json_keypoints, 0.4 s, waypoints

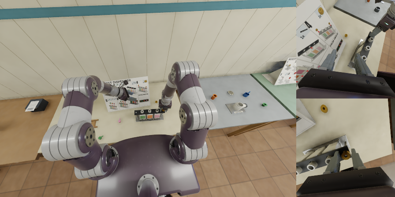R 385 -191 975, 0 0 -100, -23 -97 0, 36. L 486 46 1075, 19 -64 -74, -96 -29 1, 56. Base. Camera 14 -10 1716, 56 -8 -82, -14 -99 0
{"right": {"points": [385.3, -190.6, 1094.8, 392.0, -163.8, 974.8, 379.0, -218.1, 974.9]}, "left": {"points": [462.5, 123.5, 1163.8, 449.2, 35.2, 1075.2, 522.0, 57.5, 1074.7]}, "base": [0.0, 0.0, 0.000]}

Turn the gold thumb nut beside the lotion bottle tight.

{"right": {"points": [385.7, -190.5, 1095.0, 388.1, -181.1, 975.0, 383.3, -200.6, 975.1]}, "left": {"points": [462.6, 123.4, 1163.8, 449.3, 35.1, 1075.1, 522.1, 57.4, 1074.7]}, "base": [0.0, 0.1, 0.000]}
